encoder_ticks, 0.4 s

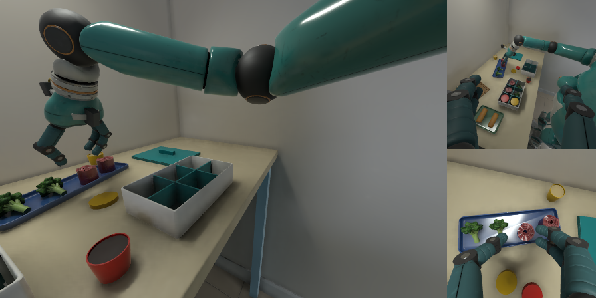R joints 79 36 -53 80 55 -77 116, 642 -75 87, 49 13 -86, 45 -88 12, 46, tips 0 -32 145, 12 31 147, -12 31 147. L joints -7 82 67 127 138 -73 82, 274 269 389, 44 -78 -44, -84 -53 9, 126, tips 0 75 145, 12 -74 147, -12 -74 147. Torso joints 479. Base. Head -46 17. Camera 173 -67 199, 67 -69 -30, -72 -70 0
2945,2459,1445,2954,2678,1171,3367,46,0,-32,145,12,31,147,-12,31,147,1969,2976,2811,3491,3616,1221,2976,126,0,75,145,12,-74,147,-12,-74,147,479,0,0,2048,1526,2244

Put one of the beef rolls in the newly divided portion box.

2934,2448,1423,2901,2677,1221,3341,47,0,-32,145,12,31,146,-12,31,146,1968,2975,2809,3491,3615,1221,2975,126,0,75,145,12,-74,147,-12,-74,147,480,0,0,2048,1526,2244
